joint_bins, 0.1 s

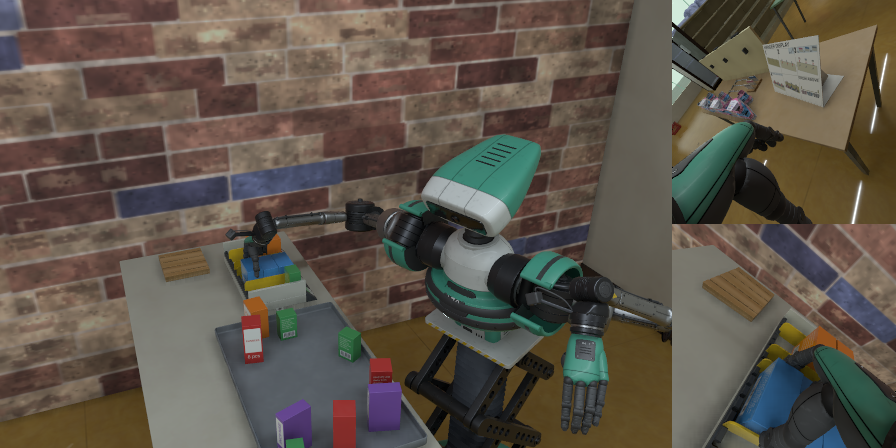R joints 135 114 -117 105 39 -104 96, 292 -673 923, 4 -3 -100, -33 -94 2, 88, tips 15 -1 124, 23 104 125, 6 99 125, -10 43 56, -22 42 51. L joints 109 117 -60 144 87 -96 53, 299 402 1086, -1 1 -100, -87 -50 0, 96, tips 15 12 123, 21 -106 124, 4 -106 125, -13 -107 122, -28 -104 102. Torso joints 216. Base. Camera 1226 781 1914, -60 -67 -44, -75 67 0

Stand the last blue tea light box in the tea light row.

128 128 128 127 128 129 128 192 128 128 128 128 128 128 128 128 128 128 128 128 128 128 128 128 127 128 128 128 128 129 255 128 128 128 128 128 128 128 128 128 128 128 128 128 128 128 128 128 128 128
